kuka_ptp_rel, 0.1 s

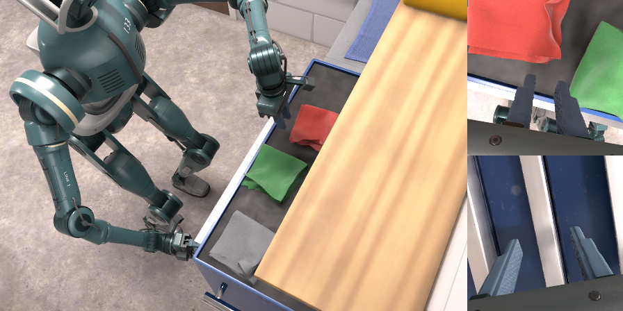R joints 27 37 -97 59 -97 -64 74, 470 -235 64, 94 34 0, -1 2 100, 54. L joints 104 12 -90 65 92 -92 58, 579 52 474, 18 2 -98, 8 -100 -1, 22. Torso joints 359. Base. Camera 886 -516 1417, -34 38 -86, 86 49 -12

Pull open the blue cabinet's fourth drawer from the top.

R: PTP_REL {A1 0.16, A2 -0.35, A3 0.04, A4 -0.49, A5 -0.02, A6 0.19, A7 0.19}
